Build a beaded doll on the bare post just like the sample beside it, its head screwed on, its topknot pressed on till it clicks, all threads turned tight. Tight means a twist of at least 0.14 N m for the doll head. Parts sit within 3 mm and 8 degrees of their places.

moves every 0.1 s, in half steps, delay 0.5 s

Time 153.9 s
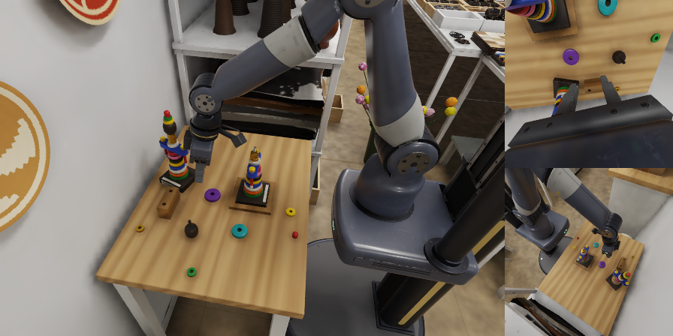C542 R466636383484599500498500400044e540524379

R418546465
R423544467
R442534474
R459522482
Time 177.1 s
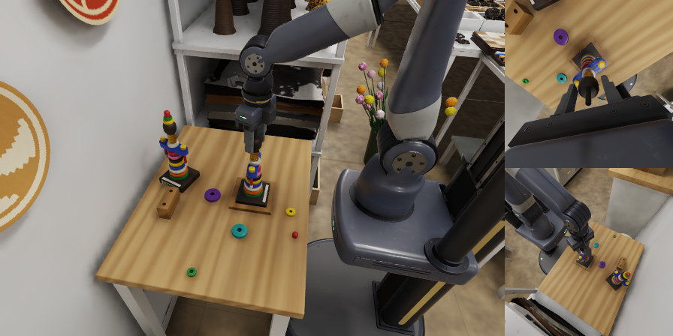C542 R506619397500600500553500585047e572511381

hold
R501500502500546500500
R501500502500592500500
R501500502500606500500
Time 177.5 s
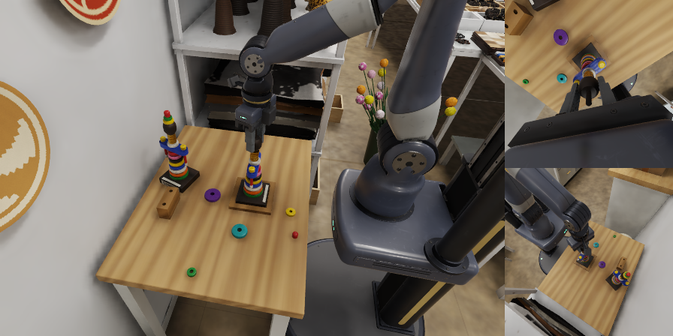C542 R506619397501600500554500584035e572511381

R500500500500608500500
R500500500500612500500
R501500502498610501500
R501500502498610501500
R500500500498612501500
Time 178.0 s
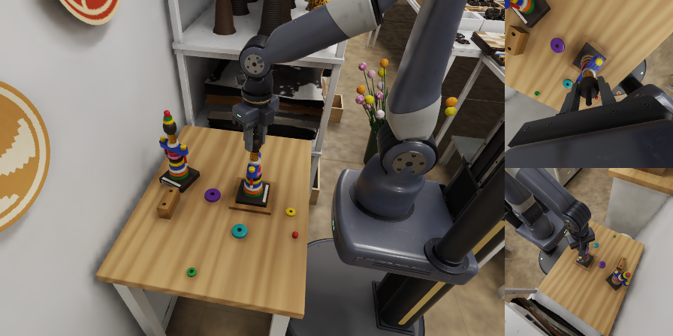C542 R506619397500600500579500561034e572511381

R500500500498610501500
R500500500498610501500
R500500500498612501500
R501500502498604501500
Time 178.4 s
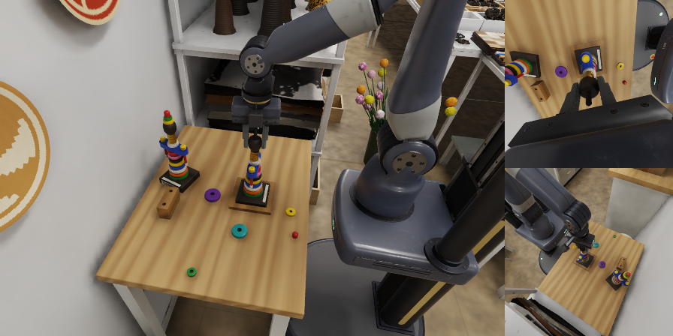C542 R506619397500600500599500483034e572511381

R501500502498578501500
R500500500500552500500
R500500500500538500500
R500500500498536501500
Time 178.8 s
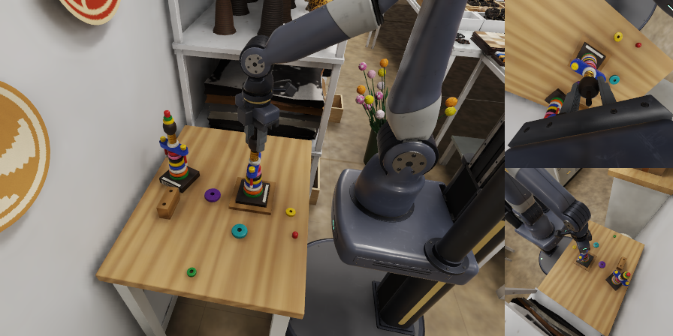C542 R506619397500600500553500415034e572511381

R500500500498536501500
R500500500498542501500
R500500500498568501500
R500500500498594501500
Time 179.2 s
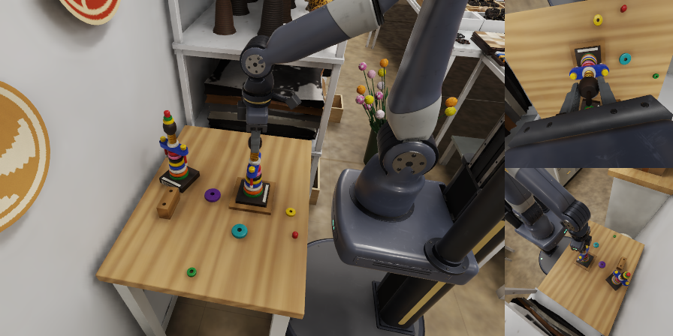C542 R506619397500600500492500400034e572511380

R501500502498606501500
R501500502498610501500
R500500500498612501500
R500500500499610503500
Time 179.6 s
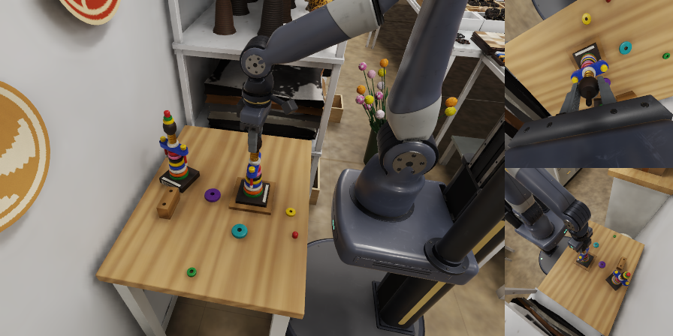C542 R506619397500600500466500406034e573511380

R500500500499610503500
R501500502499608503500
R501500502499608503500
R500500500499612503500
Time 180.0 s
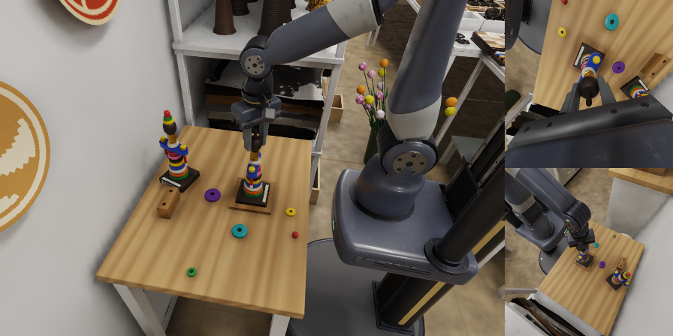C542 R506619397501600501406501465034e572511380

R500500500501612502500
R501500502500602500500
R501500502500570500500
R501500502501538502500
